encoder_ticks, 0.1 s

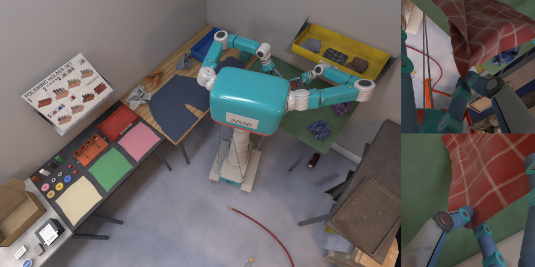R joints 65 86 -80 121 105 -47 22, 382 -280 1050, 8 45 -89, 94 26 22, 0, tips 0 -2 124, 75 0 122, 0 10 127, -75 0 122. L joints 89 23 -66 112 -91 72 93, 289 -89 1158, -6 -40 -91, 97 -23 4, 0, tips 0 3 124, 83 0 119, 0 -5 127, -83 0 119. Torso joints 579. Base. Camera -792 -85 2350, 40 22 -89, 35 -93 -8
2791,3029,1141,3428,3240,1508,2298,0,0,-2,124,75,0,122,0,10,127,-75,0,122,3058,2309,1297,3325,1017,2870,3109,0,0,3,124,83,0,119,0,-5,127,-83,0,119,579,0,0,2048

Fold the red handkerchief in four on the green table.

2823,3044,1144,3437,3215,1441,2293,0,0,12,115,75,0,122,0,-15,111,-75,0,122,3037,2299,1287,3341,982,2840,3125,0,0,-11,115,85,0,117,0,20,114,-84,0,117,579,0,0,2048
